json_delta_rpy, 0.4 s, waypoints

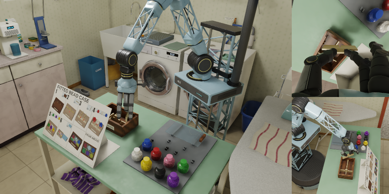R 636 75 982, 4 4 -100, 58 81 5, 19, tips 0 -22 176, 30 95 177, 0 20 178, -30 94 177. Camera 1099 1036 1670, -45 -74 -51, -86 51 1

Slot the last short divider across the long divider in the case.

{"arm": {"position": {"x": 19.5, "y": -50.6, "z": -6.8}, "rotation": {"roll": 0.2, "pitch": 0.1, "yaw": -14.1}, "grip": 0.03, "thumb": {"thumb_x": 0.0, "thumb_y": 5.8, "thumb_z": -1.7}, "index": {"index_x": 0.0, "index_y": -0.1, "index_z": 0.1}, "middle": {"middle_x": 0.0, "middle_y": -10.3, "middle_z": -3.2}, "ring": {"ring_x": 0.0, "ring_y": 0.1, "ring_z": -0.1}}}
